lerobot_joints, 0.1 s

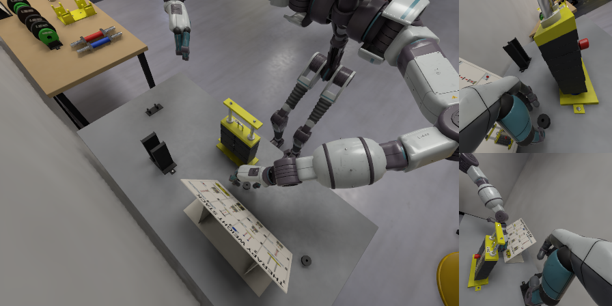R joints 109 72 -64 110 107 -54 -16, 701 -277 390, 20 24 -95, 60 74 31, 27, tips 24 26 134, 25 91 135, 9 55 93. L joints 124 43 -120 92 112 -30 -26, 780 137 53, 0 1 -100, -49 87 1, 50, tips 21 -23 153, 34 -93 154, 9 -93 154. Torso joints 437. Base. Camera 1088 296 881, -38 -33 -87, -70 72 3
{"right_j1.pos": 108.9, "right_j2.pos": 72.1, "right_j3.pos": -63.9, "right_j4.pos": 109.9, "right_j5.pos": 106.8, "right_j6.pos": -54.1, "right_j7.pos": -15.8, "right_grip.pos": 22, "right_thumb_x.pos": 24.0, "right_thumb_y.pos": 25.6, "right_thumb_z.pos": 133.5, "right_index_x.pos": 24.7, "right_index_y.pos": 90.8, "right_index_z.pos": 135.0, "right_middle_x.pos": 8.8, "right_middle_y.pos": 54.6, "right_middle_z.pos": 92.7, "left_j1.pos": 124.1, "left_j2.pos": 42.8, "left_j3.pos": -120.2, "left_j4.pos": 92.0, "left_j5.pos": 111.5, "left_j6.pos": -29.6, "left_j7.pos": -26.3, "left_grip.pos": 42, "left_thumb_x.pos": 21.1, "left_thumb_y.pos": -23.2, "left_thumb_z.pos": 153.3, "left_index_x.pos": 33.6, "left_index_y.pos": -92.9, "left_index_z.pos": 154.5, "left_middle_x.pos": 9.0, "left_middle_y.pos": -93.4, "left_middle_z.pos": 154.4, "t1.pos": 436.8, "forward.pos": 0.0, "left.pos": 0.0, "turn_left.pos": 0.0}

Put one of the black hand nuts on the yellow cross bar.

{"right_j1.pos": 108.9, "right_j2.pos": 72.1, "right_j3.pos": -64.0, "right_j4.pos": 109.9, "right_j5.pos": 106.8, "right_j6.pos": -54.1, "right_j7.pos": -15.8, "right_grip.pos": 23, "right_thumb_x.pos": 24.1, "right_thumb_y.pos": 25.5, "right_thumb_z.pos": 133.7, "right_index_x.pos": 25.0, "right_index_y.pos": 91.1, "right_index_z.pos": 135.4, "right_middle_x.pos": 8.9, "right_middle_y.pos": 54.5, "right_middle_z.pos": 92.3, "left_j1.pos": 122.5, "left_j2.pos": 42.5, "left_j3.pos": -120.5, "left_j4.pos": 91.7, "left_j5.pos": 110.7, "left_j6.pos": -28.1, "left_j7.pos": -26.3, "left_grip.pos": 42, "left_thumb_x.pos": 21.1, "left_thumb_y.pos": -22.8, "left_thumb_z.pos": 153.3, "left_index_x.pos": 33.5, "left_index_y.pos": -92.9, "left_index_z.pos": 154.3, "left_middle_x.pos": 9.0, "left_middle_y.pos": -93.6, "left_middle_z.pos": 154.4, "t1.pos": 437.2, "forward.pos": -0.1, "left.pos": 0.0, "turn_left.pos": 0.0}
